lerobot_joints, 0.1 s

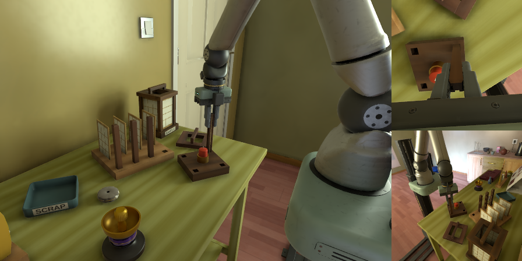R joints -12 25 -30 123 20 36 4, 442 -98 136, 1 0 -100, -59 -81 0, 15. Torso joints 524. Base. Camera 122 605 442, 43 -81 -40, -87 -49 4
{"j1.pos": -11.9, "j2.pos": 24.7, "j3.pos": -29.7, "j4.pos": 123.4, "j5.pos": 20.4, "j6.pos": 36.0, "j7.pos": 4.1, "grip.pos": 14, "t1.pos": 524.3, "forward.pos": 0.0, "left.pos": 0.0, "turn_left.pos": 0.0}

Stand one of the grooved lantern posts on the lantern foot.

{"j1.pos": -11.0, "j2.pos": 26.1, "j3.pos": -28.7, "j4.pos": 123.7, "j5.pos": 21.6, "j6.pos": 34.7, "j7.pos": 3.0, "grip.pos": 0, "t1.pos": 523.2, "forward.pos": 0.0, "left.pos": -0.2, "turn_left.pos": 0.0}
